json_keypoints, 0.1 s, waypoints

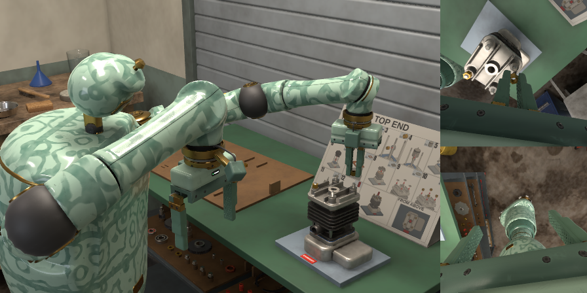R 400 -231 345, 0 0 -100, -44 -90 0, 110. L 626 274 240, 0 -1 -100, 98 -22 0, 12. Base. Camera 647 -1036 833, -24 89 -38, 97 25 -3
{"right": {"points": [400.0, -231.3, 465.4, 428.5, -173.1, 345.2, 371.3, -289.8, 345.5]}, "left": {"points": [626.5, 274.9, 360.2, 641.6, 270.4, 240.2, 610.3, 277.5, 240.2]}, "base": [0.0, 0.0, 0.000]}

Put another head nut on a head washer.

{"right": {"points": [399.5, -230.7, 465.6, 428.0, -172.5, 345.5, 370.8, -289.2, 345.6]}, "left": {"points": [627.3, 276.0, 359.4, 640.0, 272.9, 239.3, 614.4, 278.8, 239.4]}, "base": [0.0, 0.0, -0.001]}
